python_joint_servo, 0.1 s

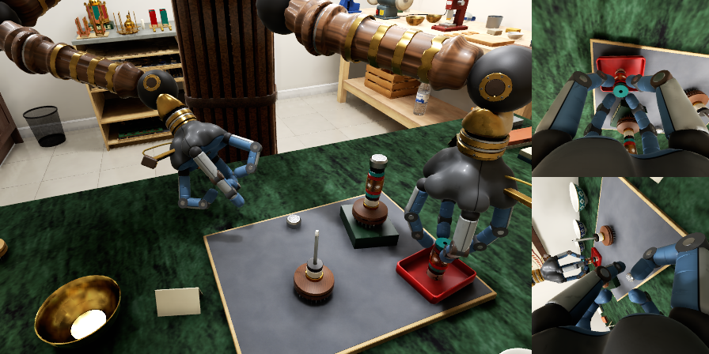R joints 33 71 -111 105 22 -36 -81, 721 107 123, 53 59 -62, -80 11 -58, 15, tips 0 0 178, 35 0 132, 0 34 132, -34 0 132. L joints -10 73 86 57 -73 -83 116, 822 478 102, 0 0 -100, 96 -29 0, 35, tips 0 27 179, 28 0 179, 0 -27 179, -28 0 179. Torso joints 421. Base. Camera 1256 190 527, -83 -4 -55, -2 100 -3
right.servo_j([0.583, 1.237, -1.940, 1.835, 0.389, -0.629, -1.416])
right.gripper.move(0.015)
right.move_thumb(0.000, 0.000, 0.178)
right.move_index(0.035, 0.000, 0.132)
right.move_middle(0.000, 0.034, 0.132)
right.move_ring(-0.034, 0.000, 0.132)
left.servo_j([-0.180, 1.268, 1.508, 0.996, -1.276, -1.454, 2.022])
left.gripper.move(0.035)
left.move_thumb(0.000, 0.027, 0.179)
left.move_index(0.028, 0.000, 0.179)
left.move_middle(0.000, -0.027, 0.179)
left.move_ring(-0.028, 0.000, 0.179)
torso.move(0.421)
base.move(0.000, 0.000, 0.000)

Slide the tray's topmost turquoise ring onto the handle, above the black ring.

right.gripper.move(0.014)
left.gripper.move(0.025)
left.move_thumb(0.000, 0.022, 0.179)
left.move_index(0.023, 0.000, 0.179)
left.move_middle(0.000, -0.023, 0.179)
left.move_ring(-0.023, 0.000, 0.179)
